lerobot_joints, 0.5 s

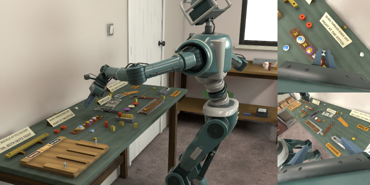R joints -48 47 79 129 -57 91 -45, 246 -370 258, 44 65 -62, 83 -56 -1, 110. L joints 74 54 -85 92 -133 77 84, 579 366 93, 44 34 -83, 62 -78 1, 15. Torso joints 404. Base. Camera -356 1813 632, 39 -88 -27, -92 -40 0
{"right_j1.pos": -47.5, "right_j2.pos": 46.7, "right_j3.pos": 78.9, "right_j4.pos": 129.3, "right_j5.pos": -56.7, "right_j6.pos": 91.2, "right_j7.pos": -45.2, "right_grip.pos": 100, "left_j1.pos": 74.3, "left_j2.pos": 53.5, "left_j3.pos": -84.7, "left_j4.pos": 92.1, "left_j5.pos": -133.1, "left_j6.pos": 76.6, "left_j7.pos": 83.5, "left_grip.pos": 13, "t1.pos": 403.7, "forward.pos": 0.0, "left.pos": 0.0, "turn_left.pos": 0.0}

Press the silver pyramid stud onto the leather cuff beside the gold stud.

{"right_j1.pos": -47.5, "right_j2.pos": 46.7, "right_j3.pos": 78.9, "right_j4.pos": 129.3, "right_j5.pos": -56.7, "right_j6.pos": 91.2, "right_j7.pos": -45.2, "right_grip.pos": 100, "left_j1.pos": 71.4, "left_j2.pos": 53.7, "left_j3.pos": -85.8, "left_j4.pos": 115.2, "left_j5.pos": -138.0, "left_j6.pos": 84.7, "left_j7.pos": 91.4, "left_grip.pos": 0, "t1.pos": 403.7, "forward.pos": 0.0, "left.pos": 0.0, "turn_left.pos": 0.0}
